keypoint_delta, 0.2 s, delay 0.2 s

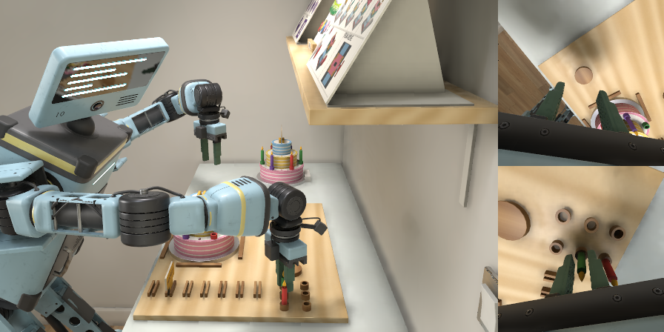R 71 622 983, 0 100 0, 45 0 -89, 21. L -131 479 1493, 1 100 0, 67 0 -74, 50. Base. Camera 676, -1 32 95, 100 2 0

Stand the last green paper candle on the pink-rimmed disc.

R500498500506500489495500511 L500500500500500500500500500 B500500500
